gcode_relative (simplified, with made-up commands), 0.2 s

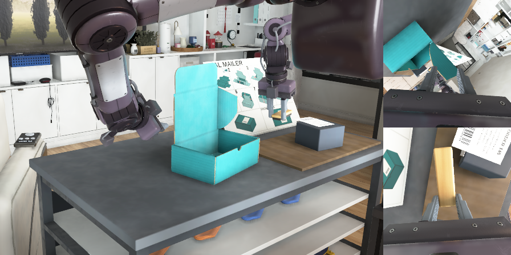R 499 -328 120, 7 -23 -97, -96 -29 0, 33. L 494 160 179, 47 -84 -29, 69 15 71, 40. Base. Camera -392 796 462, 74 -62 -27, -64 -77 2

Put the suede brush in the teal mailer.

T1 G91 G1 X-17.8 Y20.8 Z0.4 A-0.1 B0.0 C8.0 S27.2
